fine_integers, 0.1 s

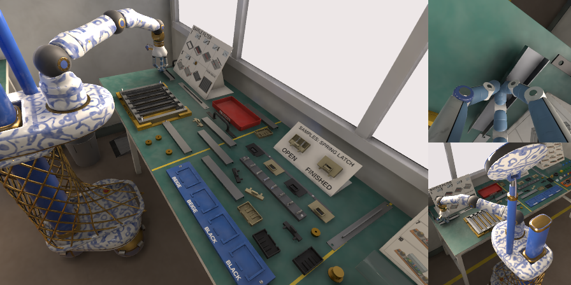R 596 368 26, 1 1 -100, 100 2 1, 0, tips 0 -7 146, 5 4 145, -5 4 146. Base. Camera 89 -990 677, 43 62 -66, 85 -53 6
59568,36791,2605,22000,22401,142,0,0,-728,14602,526,445,14545,-526,444,14571,0,0,0

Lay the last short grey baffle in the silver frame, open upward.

59164,35717,5168,22481,21914,138,1593,0,1134,13417,-1637,-969,12876,1569,-884,12860,1,-7,0
